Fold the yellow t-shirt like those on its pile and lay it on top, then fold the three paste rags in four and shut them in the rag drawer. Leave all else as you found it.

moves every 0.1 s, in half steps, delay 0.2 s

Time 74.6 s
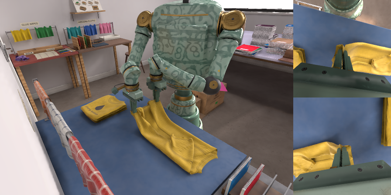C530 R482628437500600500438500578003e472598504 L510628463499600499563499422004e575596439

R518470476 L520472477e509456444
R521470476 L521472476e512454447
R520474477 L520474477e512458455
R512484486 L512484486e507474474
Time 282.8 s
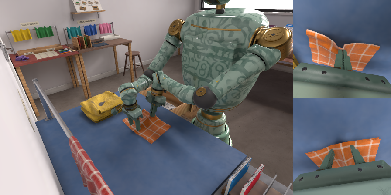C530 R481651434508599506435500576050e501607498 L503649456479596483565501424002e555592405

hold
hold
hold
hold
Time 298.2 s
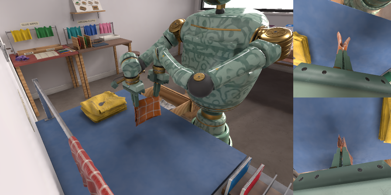C530 R484618435506600504435501576005e484591499 L508618457486598489565501424002e547575399

B497499484
L502498501 B495498472
B493497462
B491497451
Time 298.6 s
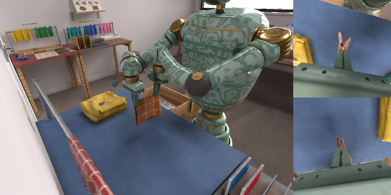C530 R483618441506600504439500579005e486591506 L508618462486598490561501421002e545575402

B489497442
B488496435
B487496429
B486496426
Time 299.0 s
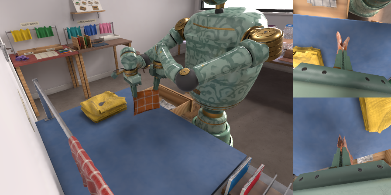C530 R481618465507600503453500588005e495591528 L510618481484598492546501411002e535575416

B486495425
B486495426
B486496429
B487496432
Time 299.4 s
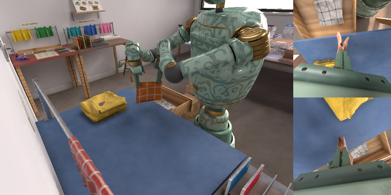C530 R486618497507600501475501597005e513591555 L517618506483598496525500403002e527575437

B489497437
B490497446
B492497456
B494498467
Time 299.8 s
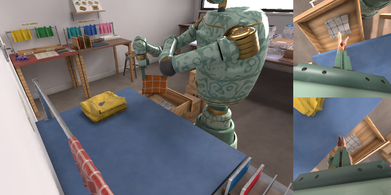C530 R495618521507600500494501600005e533591573 L527618525482598499506500400002e523575455

B496498478
B498499489
hold
hold
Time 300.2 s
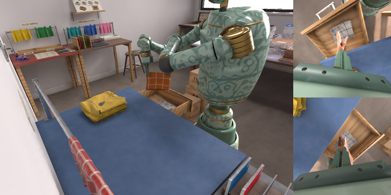C530 R499618531507600499501501600005e541591579 L532618531482598501498500400002e523575462

hold
hold
hold
hold
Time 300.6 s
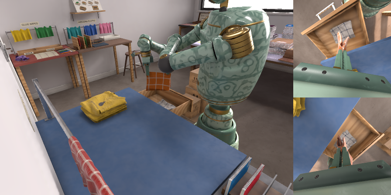C530 R499618530507600499501501600005e541591579 L532618531482598501498501400002e523575462

hold
hold
hold
hold
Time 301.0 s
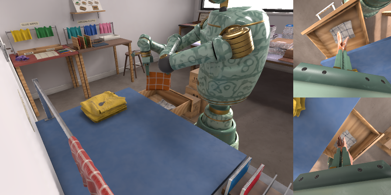C530 R499618530507600499501501600005e541591579 L532618531482598501498501400002e523575462

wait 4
R509500505497512500500 L498500485497512500500
R516500512495526503500 L494500471495526503500
R516502512495530503500 L494502468495530503500
R515504510495528503500 L494506471493528502500
R512508511495528503500 L492508472492528503500e498514477
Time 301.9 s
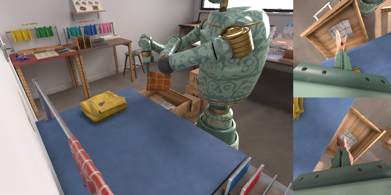C530 R501618532506600496514503599005e545594582 L531618527481598501486498401002e521576457

R511510509493528502500 L494508473493528505500
R510510506493528502500 L493510475495528503500
R509510505495528503500 L493512478493528502500
R506512505495530503500 L493514478492528503500
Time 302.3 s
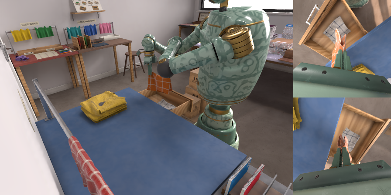C530 R504621534502599489537509592005e551600582 L529621520479598501462493408002e521580451

R506516505495530503500 L494516479493530505500e507524480
R506518502495528503500 L493516481495530503500e510530479
R504518501495528503500 L493518483495528503500e511526481
R503518503495528503500 L492520485493528505500e512524484
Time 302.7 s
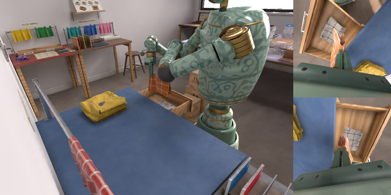C530 R505623535497599485555514582004e558607579 L528624516477597501444488418002e522585447

R502520501495528503500 L495522488493528505500e513526485
R500524500495530503500e529526475 L494524489495528503500e514528483
R498524499495528503500e532526469 L492524491493528505500e516526485
R497530497495518506500 L492532491491520508500e517524493
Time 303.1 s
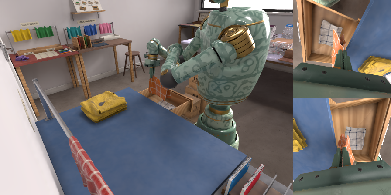C530 R505628535491598482571519567004e565613574 L526629513475597501428482433002e525590443

R495542496492510509500 L492542491488510511500
R494558495491504511500 L491556492488504514500
R492564493492500512500 L492562493490502515500
R495542493496500507500 L495540496494500510500
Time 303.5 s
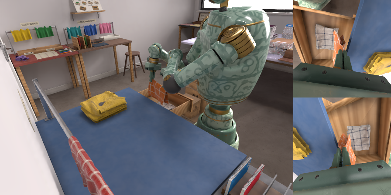C530 R504636535484596477578526556004e575620561 L524637511469595497422473444002e529596442

hold
hold
hold
hold
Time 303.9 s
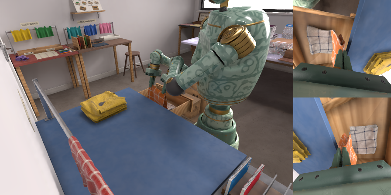C530 R503643534480595475577531555005e579622555 L523644511463593494423466445002e531598443

hold
hold
hold
hold
